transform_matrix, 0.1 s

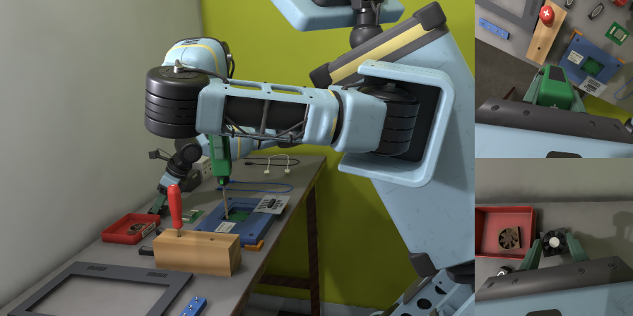R 727 -56 36, 53 13 -84, 25 -97 2, 49. L 425 109 259, -1 1 -100, 27 -96 -1, 42. Base. Camera 7 1003 520, 38 -89 -27, -93 -37 -9
right matrix: 0.809 0.254 0.531 0.727 0.221 -0.967 0.126 -0.056 0.545 0.015 -0.838 0.036; gripper: 0.049
left matrix: 0.962 0.275 -0.005 0.425 0.275 -0.961 0.012 0.109 -0.002 -0.013 -1.000 0.259; gripper: 0.042
base: 0.000 0.000 0.000

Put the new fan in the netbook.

right matrix: 0.813 0.237 0.532 0.708 0.206 -0.971 0.117 -0.056 0.544 0.015 -0.839 0.068; gripper: 0.039
left matrix: 0.962 0.275 -0.005 0.425 0.275 -0.961 0.013 0.109 -0.001 -0.013 -1.000 0.260; gripper: 0.032
